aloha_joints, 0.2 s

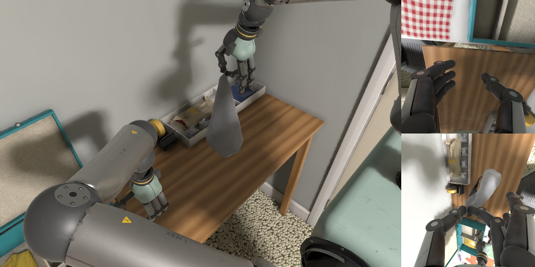R joints 144 31 -121 99 -71 25 -31, 597 -185 412, 37 2 -93, -92 -11 -37, 0, tips 0 -11 144, 23 78 145, 0 6 144, -23 78 145. L joints 113 32 -123 101 -65 11 -22, 560 194 135, 8 0 -100, 100 2 8, 49, tips 0 34 145, 23 -33 147, 0 -32 147, -23 -33 147. Torso joints 704. Base. Camera 96 404 886, 53 -49 -69, -70 -71 -3
[1.974, 0.560, -2.151, 1.763, -1.129, 0.190, -0.384, 0.39, 0.000, 0.034, 0.145, 0.023, -0.033, 0.147, 0.000, -0.032, 0.147, -0.023, -0.033, 0.147, 2.511, 0.537, -2.117, 1.734, -1.240, 0.433, -0.536, 0.00, 0.000, -0.011, 0.144, 0.023, 0.078, 0.145, 0.000, 0.006, 0.144, -0.023, 0.078, 0.145, 0.704, 0.000, 0.000, 0.000]

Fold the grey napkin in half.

[1.974, 0.560, -2.150, 1.763, -1.129, 0.190, -0.384, 0.39, 0.000, 0.035, 0.145, 0.023, -0.033, 0.147, 0.000, -0.033, 0.147, -0.023, -0.033, 0.147, 2.498, 0.500, -2.108, 1.712, -1.219, 0.445, -0.617, 0.00, 0.000, -0.003, 0.140, 0.023, 0.077, 0.145, 0.000, -0.004, 0.140, -0.023, 0.078, 0.145, 0.704, 0.000, 0.000, 0.000]
